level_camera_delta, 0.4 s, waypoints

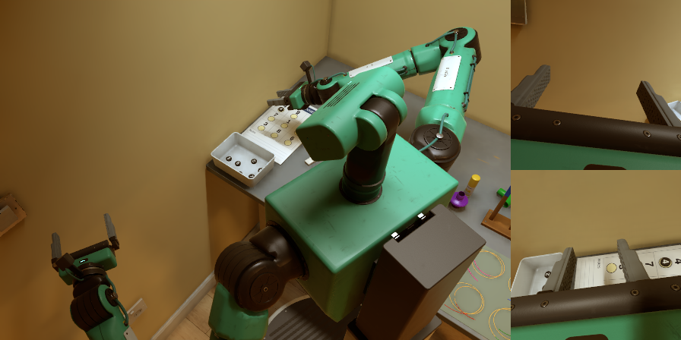R 28 1041 1141, -79 46 41, 52 16 84, 53. L -434 891 551, -37 7 93, 93 -6 37, 110. Base. Camera 1213, -3 78 63, 100 4 0

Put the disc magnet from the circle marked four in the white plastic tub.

R528577576495546473492 L500500500500500500500 B500500500
